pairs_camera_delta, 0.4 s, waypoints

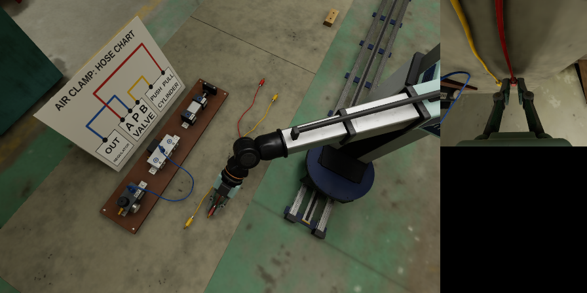R -21 199 738, -41 80 44, 85 51 -13, 15. Base. Camera 793, 4 -36 -93

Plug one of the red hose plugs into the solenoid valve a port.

position x=-20 y=-37 z=-39 rotation rx=+13.6 ry=-6.1 rz=-7.6 grip=-15
